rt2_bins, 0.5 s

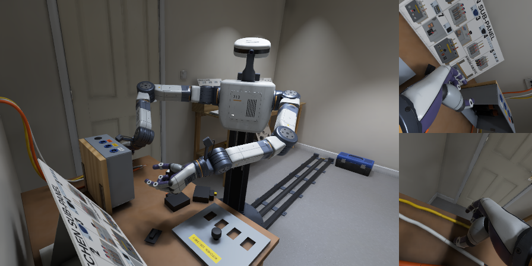R 428 -559 22, 10 -27 -96, -59 -79 15, 49, tips 15 3 125, 15 91 126, 6 44 75, -10 40 66, -22 39 60. L 707 -251 161, -4 -100 -4, -92 2 39, 26, tips 15 -19 125, 15 -75 125, 6 -43 74, -10 -40 66, -22 -39 59. Base. Camera 1222 20 497, -92 -22 -32, -25 97 4

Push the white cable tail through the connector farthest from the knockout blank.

0 126 126 145 128 128 128 120 128 129 128 128 128 128 128 128 128 128 128 128 128 128 128 128 128 128 128 128 128 186 128 128 128 128 128 128 128 128 128 128 128 128 128 128 128 128 128 128
